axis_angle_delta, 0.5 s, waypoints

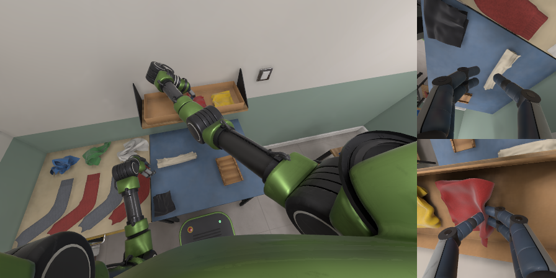R 725 -47 1183, 7 -20 -98, 1 98 -20, 0, tips 0 -11 145, 12 5 146, -12 7 147. L 464 229 991, 8 -24 -97, 94 34 -1, 24, tips 0 21 146, 12 -20 146, -12 -20 146. Base. Camera 101 -15 1789, 51 -12 -85, -23 -97 0

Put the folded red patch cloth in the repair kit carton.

right position: 0.1 0.6 -1.4; rotation: 0.97 0.26 -0.04 2.6; thumb: 0.0 2.7 -1.5; index: 0.0 -2.2 -1.2; middle: 0.0 -2.4 -1.3
left position: 0.0 0.0 0.0; rotation: 0.96 0.28 0.00 0.2; gripper: 2.5; thumb: 0.0 0.0 0.0; index: 0.0 0.0 0.0; middle: 0.0 0.0 0.0
base: 0.0 0.0 0.0
